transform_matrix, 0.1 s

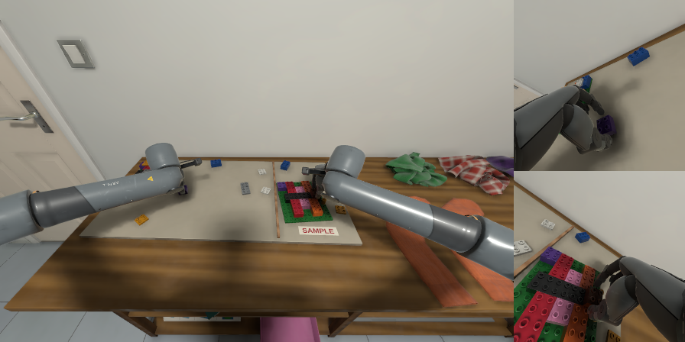R 613 -187 63, 1 1 -100, 99 -12 1, 21, tips 16 20 123, 26 72 124, 6 44 75, -13 40 66. L 628 318 42, -1 0 -100, -86 -51 0, 24, tips 17 -19 124, 26 -75 125, 6 -44 75, -13 -40 67. Base. Head 3 38. Camera 137 4 506, 79 4 -61, 5 -100 0
right matrix: 0.123 0.992 0.013 0.613 0.992 -0.123 0.005 -0.187 0.007 0.012 -1.000 0.063; gripper: 0.021; thumb: 0.016 0.020 0.123; index: 0.026 0.072 0.124; middle: 0.006 0.044 0.075; ring: -0.013 0.040 0.066
left matrix: 0.506 -0.863 -0.005 0.628 -0.863 -0.506 0.004 0.318 -0.006 0.003 -1.000 0.042; gripper: 0.024; thumb: 0.017 -0.019 0.124; index: 0.026 -0.075 0.125; middle: 0.006 -0.044 0.075; ring: -0.013 -0.040 0.067
base: 0.000 0.000 0.000
head: 0.050 0.656

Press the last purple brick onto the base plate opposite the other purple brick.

right matrix: 0.121 0.993 0.012 0.613 0.993 -0.121 0.004 -0.188 0.005 0.011 -1.000 0.063; middle: 0.006 0.044 0.074
left matrix: 0.505 -0.863 -0.004 0.628 -0.863 -0.505 0.004 0.318 -0.005 0.001 -1.000 0.036; gripper: 0.017; thumb: 0.017 -0.024 0.124; index: 0.025 -0.069 0.125; ring: -0.013 -0.041 0.067
